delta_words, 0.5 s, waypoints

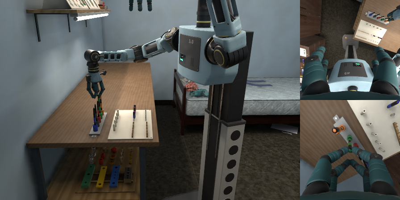R -306 456 1311, 2 100 0, 82 -2 -57, 4, tips 19 -9 130, 19 11 130, -19 5 131, -19 -5 131. L -39 -6 1007, 0 100 0, -32 0 95, 112, tips 19 66 131, 19 -66 131, -19 -66 131, -19 66 131. Base. Camera 614, 0 35 94, 100 0 0

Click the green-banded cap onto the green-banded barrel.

R right 1 down 17 tipaway 0 close 4t500516492i500475486m500474483r500525483 L right 0 tipaway 0 B500500500
